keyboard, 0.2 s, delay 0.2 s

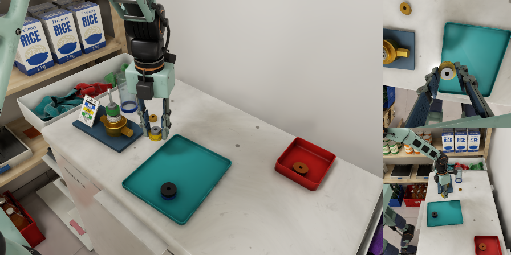R -80 488 547, 1 100 -1, 98 -2 -22, 36. Base. Camera 605, 2 66 75, 100 -3 0

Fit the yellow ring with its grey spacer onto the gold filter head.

> a29 r31 w23 x10
